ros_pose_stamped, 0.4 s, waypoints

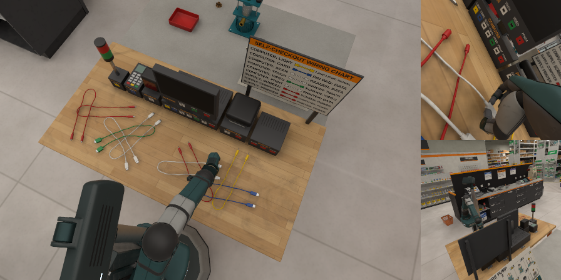R 85 581 869, 23 8 -97, -26 97 1, 4, tips 18 31 108, 19 57 108, 6 44 64. Base. Camera 189 276 2088, -14 32 -94, 91 40 0
pose: {position: {x: 0.0849, y: 0.5814, z: 0.8688}, orientation: {x: -0.129, y: 0.984, z: 0.023, w: 0.121}}
gripper: {position: 0.0044}
thumb: {thumb_x: 0.0179, thumb_y: 0.0310, thumb_z: 0.1077}
index: {index_x: 0.0186, index_y: 0.0573, index_z: 0.1084}
middle: {middle_x: 0.0063, middle_y: 0.0435, middle_z: 0.0640}
base: {forward: 0.0000, left: 0.0000, turn_left: 0.000}

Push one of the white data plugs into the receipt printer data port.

pose: {position: {x: 0.1019, y: 0.5827, z: 0.9299}, orientation: {x: -0.190, y: 0.953, z: 0.101, w: 0.211}}
gripper: {position: 0.0000}
thumb: {thumb_x: 0.0169, thumb_y: 0.0340, thumb_z: 0.1037}
index: {index_x: 0.0206, index_y: 0.0463, index_z: 0.1024}
middle: {middle_x: 0.0063, middle_y: 0.0457, middle_z: 0.0622}
base: {forward: 0.0003, left: 0.0000, turn_left: -0.001}
